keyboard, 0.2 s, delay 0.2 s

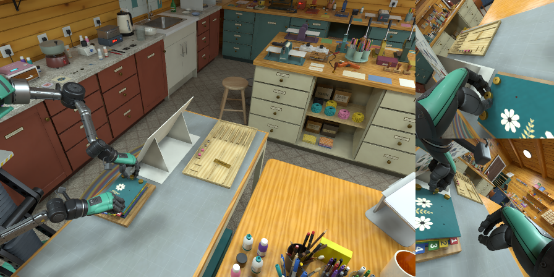R -335 845 643, 36 91 21, 76 -42 50, 3, tips 15 38 124, 23 56 126, 6 56 126, -10 40 66, -21 39 60. L -338 887 863, 1 100 1, -88 1 -48, 13, tips 16 -31 124, 24 -60 125, 6 -58 125, -10 -43 56, -22 -42 51. Base. Camera 977, 1 61 79, 100 -1 0

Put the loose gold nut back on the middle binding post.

L> f3 x12
